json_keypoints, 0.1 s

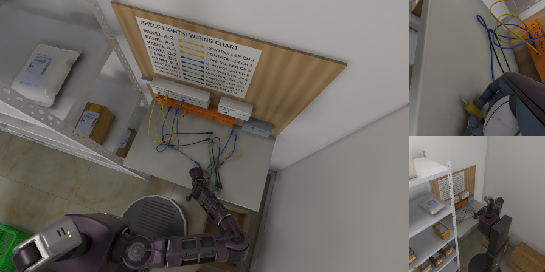R 408 -234 850, 19 -17 -97, 67 74 0, 2, tips 14 27 90, 15 48 91, 6 37 56, -8 34 50, -18 33 45. Base. Camera 250 -314 1977, 31 10 -94, 31 -95 1
{"arm": {"points": [385.0, -213.9, 965.5, 400.1, -242.8, 849.5, 415.2, -226.2, 849.5], "thumb": [14.3, 27.4, 90.1], "index": [15.3, 48.2, 91.4], "middle": [5.6, 36.7, 55.6], "ring": [-8.2, 33.9, 49.8], "little": [-17.8, 33.2, 45.5]}, "base": [0.0, 0.0, 0.000]}

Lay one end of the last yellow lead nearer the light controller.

{"arm": {"points": [385.0, -213.8, 966.4, 400.9, -242.0, 850.4, 414.5, -226.9, 850.4], "thumb": [14.6, 29.5, 88.9], "index": [15.4, 46.2, 90.3], "middle": [5.6, 37.2, 55.8], "ring": [-7.9, 34.5, 49.8], "little": [-17.7, 34.2, 45.2]}}
